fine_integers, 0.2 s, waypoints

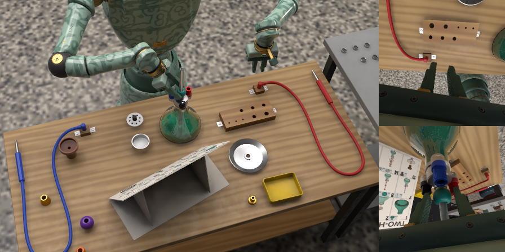R 472 -17 245, 29 54 -79, -88 47 -1, 44. L 462 304 252, 0 0 -100, -18 -98 0, 22. Base. Camera 1534 -367 1719, -51 19 -84, 31 95 3
47238,-1685,24541,-13147,21672,4365,4399,46161,30366,25230,-31278,2814,-13,2213,0,0,0

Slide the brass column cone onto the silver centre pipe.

46995,-2089,25091,-13149,21682,4353,4399,46163,30370,25228,-31276,2811,-13,2213,4,-5,0
